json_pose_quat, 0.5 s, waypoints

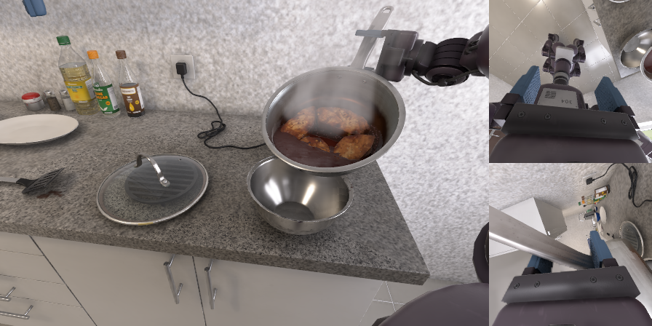R 531 -627 1212, 95 31 0, -4 13 -99, 61. L 460 -10 1333, 0 0 -100, 0 -100 0, 94. Camera 191 -54 1342, 65 -49 -58, -60 -80 0
{"right": {"position": [0.531, -0.627, 1.212], "rotation": [0.597, -0.543, 0.454, -0.377], "gripper": 0.061}, "left": {"position": [0.460, -0.010, 1.333], "rotation": [0.000, -1.000, 0.000, 0.001], "gripper": 0.094}}

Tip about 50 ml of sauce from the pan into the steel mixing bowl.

{"right": {"position": [0.529, -0.622, 1.220], "rotation": [0.608, -0.530, 0.468, -0.362], "gripper": 0.052}, "left": {"position": [0.459, -0.009, 1.334], "rotation": [0.000, -1.000, -0.001, 0.000]}}
